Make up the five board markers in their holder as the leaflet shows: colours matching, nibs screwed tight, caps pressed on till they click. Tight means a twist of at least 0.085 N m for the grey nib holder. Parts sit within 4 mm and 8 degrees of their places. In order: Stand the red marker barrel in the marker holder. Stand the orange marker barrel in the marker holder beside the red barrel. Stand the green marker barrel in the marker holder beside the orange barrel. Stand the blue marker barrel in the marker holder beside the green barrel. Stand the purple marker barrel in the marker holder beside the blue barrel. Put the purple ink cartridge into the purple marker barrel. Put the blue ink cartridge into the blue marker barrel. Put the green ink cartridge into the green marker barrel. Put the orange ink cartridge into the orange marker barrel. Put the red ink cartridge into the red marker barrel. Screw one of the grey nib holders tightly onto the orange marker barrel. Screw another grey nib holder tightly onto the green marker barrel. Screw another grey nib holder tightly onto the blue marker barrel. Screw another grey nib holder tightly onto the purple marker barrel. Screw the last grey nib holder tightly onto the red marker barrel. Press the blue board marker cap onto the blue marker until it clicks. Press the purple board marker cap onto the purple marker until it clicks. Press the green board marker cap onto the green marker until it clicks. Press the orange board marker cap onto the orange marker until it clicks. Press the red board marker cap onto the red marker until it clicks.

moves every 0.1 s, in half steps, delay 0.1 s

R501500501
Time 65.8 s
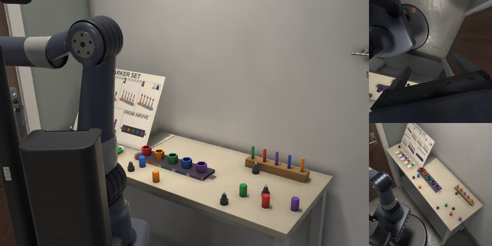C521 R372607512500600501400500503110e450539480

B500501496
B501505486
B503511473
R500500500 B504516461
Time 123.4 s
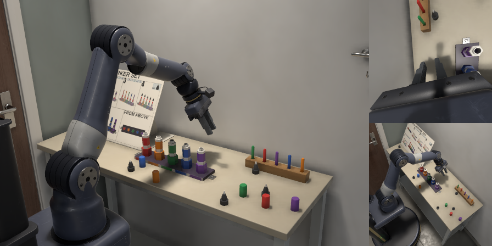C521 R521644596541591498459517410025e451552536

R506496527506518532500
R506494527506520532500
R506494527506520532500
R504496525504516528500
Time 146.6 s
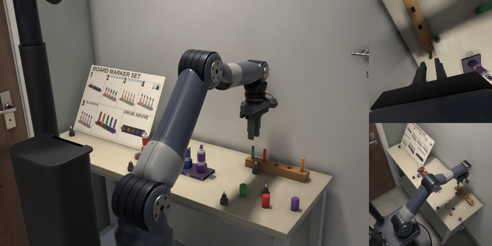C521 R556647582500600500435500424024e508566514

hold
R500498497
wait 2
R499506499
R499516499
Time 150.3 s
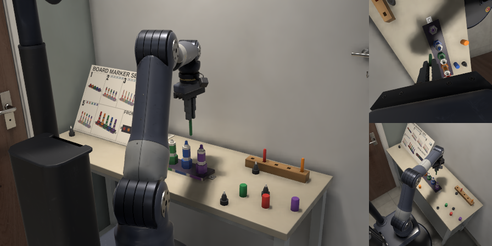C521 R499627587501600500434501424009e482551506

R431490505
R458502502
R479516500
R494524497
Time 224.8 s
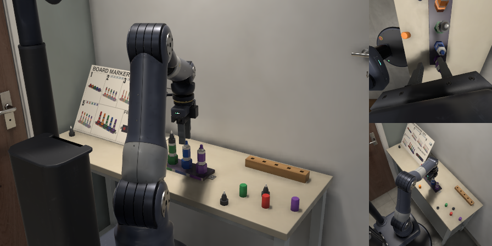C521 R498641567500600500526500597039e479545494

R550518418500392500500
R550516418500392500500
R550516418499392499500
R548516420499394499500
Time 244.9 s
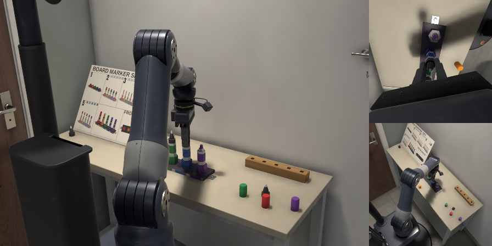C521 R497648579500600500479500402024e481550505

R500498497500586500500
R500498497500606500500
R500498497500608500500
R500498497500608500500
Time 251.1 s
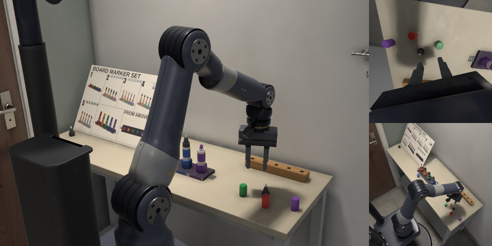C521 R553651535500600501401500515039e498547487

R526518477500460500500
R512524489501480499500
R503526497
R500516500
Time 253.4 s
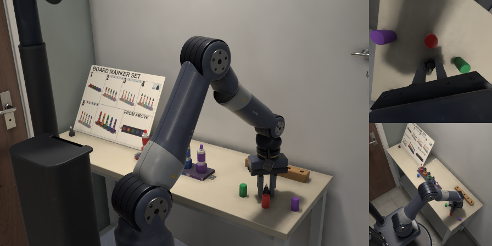C521 R558672531500600500401500489025e510554493

hold
R499484499
R497468500
R494460503500492500500
R488460508500482500500
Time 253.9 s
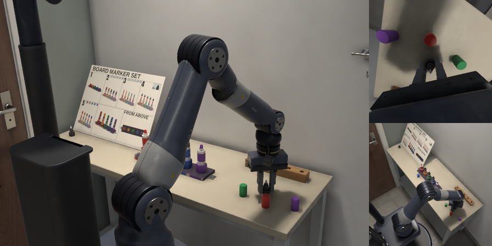C521 R558668531500600500401500488024e509553491

R474464520500464500500
R462466530500444500500
R448464542500424500500
R436458550501406501500
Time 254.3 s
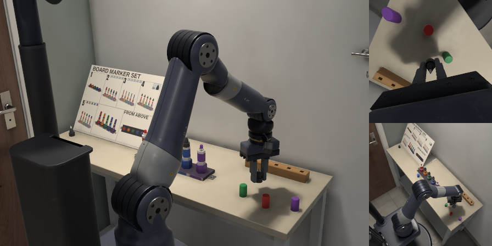C521 R551660536500600500410500456024e503550490

R432454552501400501500
R432454552501400501500
R432452554501398501500
R432454554501400501500
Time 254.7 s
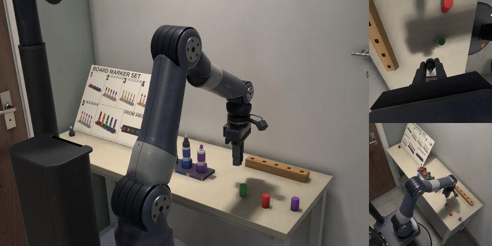C521 R536650548500600500465500406024e494547490

R432454554501400501500
R433454553500400503500
R435454551501402501500
R439460547501410501500
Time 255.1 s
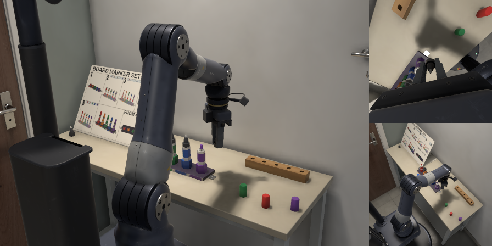C521 R521640561500600500540500408024e487545492

R452468538501428501500
R466482529501444501500
R477504517500462500500
R485522511500478500500
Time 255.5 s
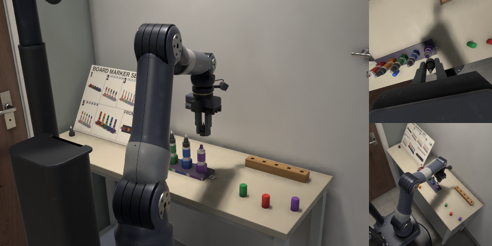C521 R511635569500600500580500439024e483545494

R493530505501490501500
R497530500
R501518499500500500500
R500506497
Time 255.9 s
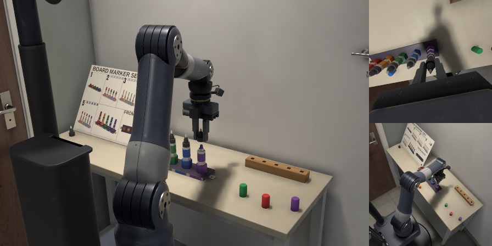C521 R510641570499600500584500445024e484547496

hold
hold
R501498499
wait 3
R501508499
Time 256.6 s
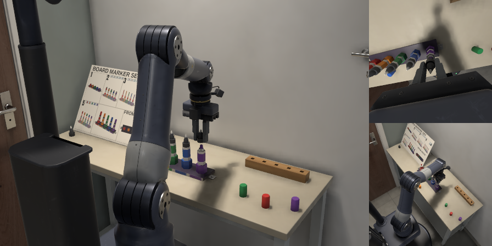C521 R510641570500600500584500445024e484547497

R504518498501500499500
R504524498
R501522499
R499520499
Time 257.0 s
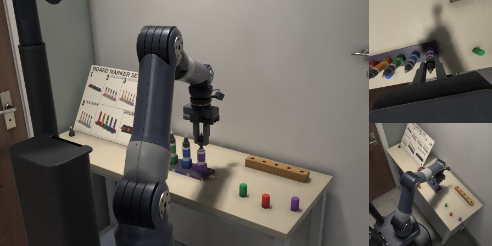C521 R510645570500600500584500445024e484547498

R500518497500508500500
R501510499500546500500
R501508499500588500500
R500508497500608500500
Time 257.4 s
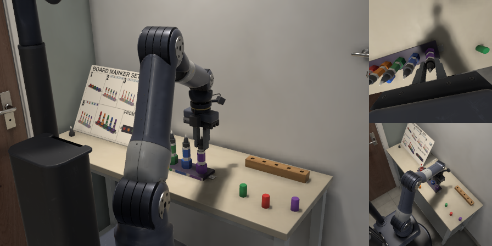C521 R510648570500600500575500434024e485548499

R500502497500610500500
R500502497500612500500
R500502497500612500500
R500502497500610500500
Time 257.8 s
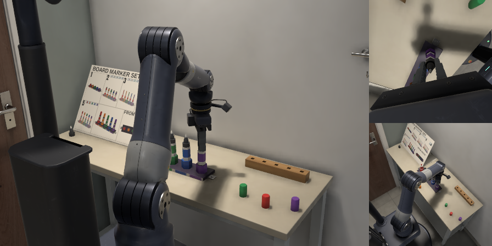C521 R510648569501600500502500400024e485548499

R499502499500612500500
R499502499500610500500
R499502499501610501500
R499502499501612501500
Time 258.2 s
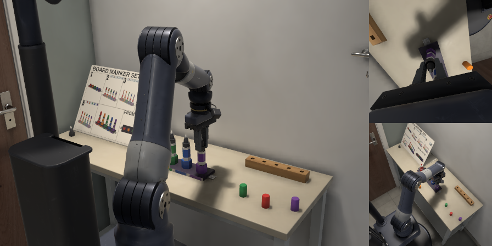C521 R510648569501600500428500431024e485548499

R500502500500612500500
R500502500500612500500
R499502499500610500500
R499502499500610500500
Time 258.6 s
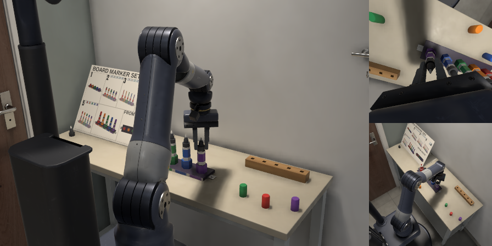C521 R510648569500600500400500508024e485548499

R500502500500610500500
R500502500500610500500
R500502500500614500500
R500502500500612500500
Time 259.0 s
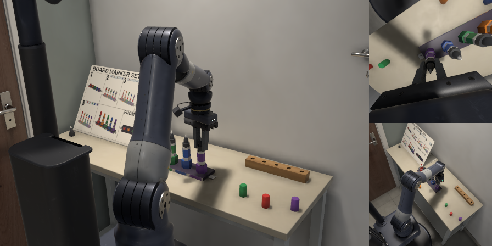C521 R510649570500600500439500579024e485548500

R500502500500612500500
R500502500500612500500
R501502501501610499500
R501502501501610499500
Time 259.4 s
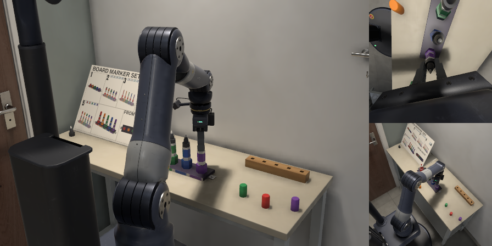C521 R510649570500600500518500598024e485548500

R503502500500612500500
R503502500500612500500
R503502500501612499500
R503502500501610499500
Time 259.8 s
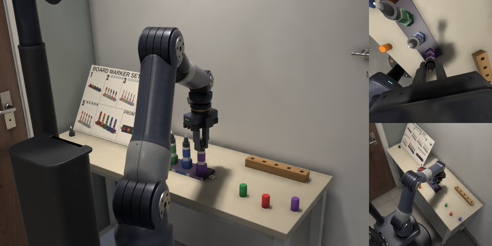C521 R510649570500600500585500552024e485548500

R503502500500602500510
R503500500500566500500
R501500499501524499500
hold
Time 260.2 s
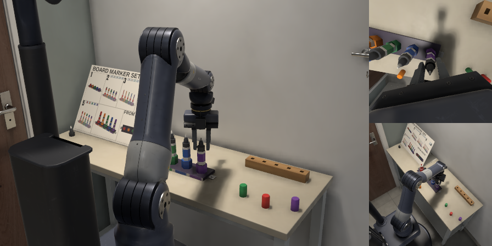C521 R510649570500600500599500486034e485548500

R499498499500492500500
R500498500500452500500
R501498499500412500500
R500498497500392500500
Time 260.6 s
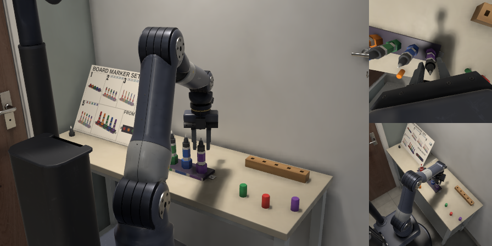C521 R510649570500600500600500499034e485548500

R500498497500390500500
R500498497501388501500
R500498497501390501500
R500498497500390500500
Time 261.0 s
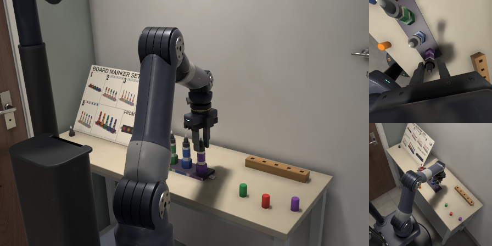C521 R510649570500600500576500565034e485548500

R501498499500390500500
R501498499500390500500
R500498497500388500500
R499498499500388500500
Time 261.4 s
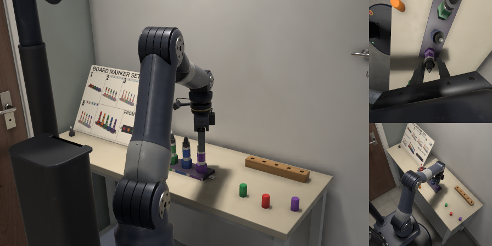C521 R510649570500600500492500600034e485548500

R499498499500390500500
R500498497500390500500
R500498497500388500500
R501498499499390501500
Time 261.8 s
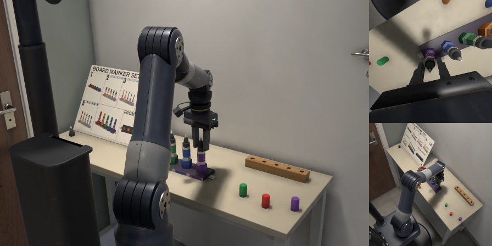C521 R510648570501600500420500561034e484548499

R501498499499390501500
R501498499501390501500
R500498497501398501500
R500498497500436500500
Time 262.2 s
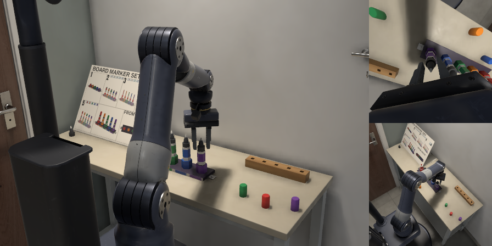C521 R510648570500600500402500482034e485548499

R500498497500476500500
hold
R501500499500500500466
hold
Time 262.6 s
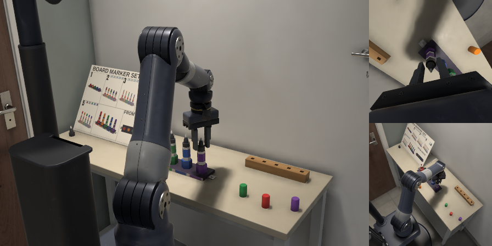C521 R510648570500600500411500455034e485548499

hold
hold
R499498499500508500500
R499498499500548500500
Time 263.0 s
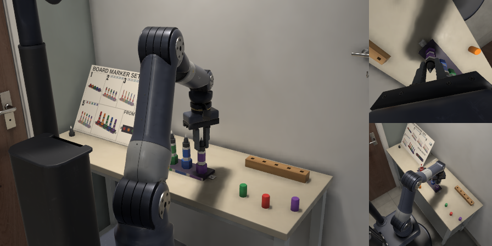C521 R510648570500600500411500455024e485548499

R501498499501588499500
R501498499500606500500
R501498499500610500500
R500500500500612500500
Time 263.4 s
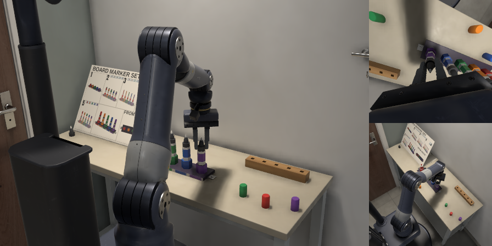C521 R510648570500600500400500508024e485548499

R500500500501610499500
R500500500501610499500
R500498497501610499500
R501498499500612500500
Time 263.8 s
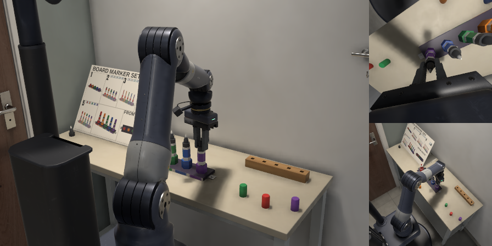C521 R510648570500600500439501579024e485548500

R501500499501612501500
R500500500501612499500
R500500500501612499500
R500498500501610499500
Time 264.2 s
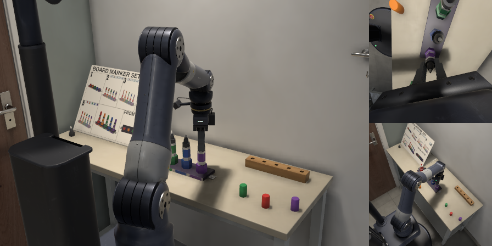C521 R510648570500600499519500598024e485548500

R500498500503612500500
R500500500501612499500
R501500499501610499500
R501500499501608499500
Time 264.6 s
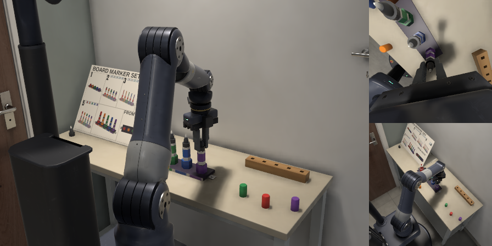C521 R510648570500600500586500551024e485548500

R501500499501602499510
R501500499500564500500
R501498499500522500500
hold
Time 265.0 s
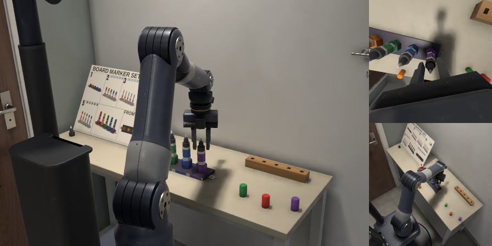C521 R510649570500600500599500486034e485548500

hold
hold
R499500499500454500500
R499500499500408500500
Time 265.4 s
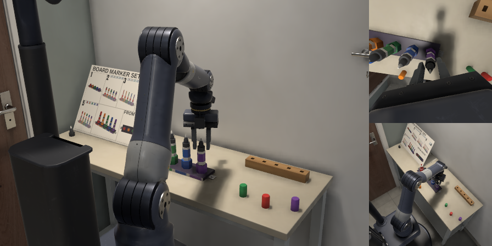C521 R510648570500600500599500488034e485548500

R500498497501392501500
R501498499501392501500
R501498499500392500500
R500500497500390500500
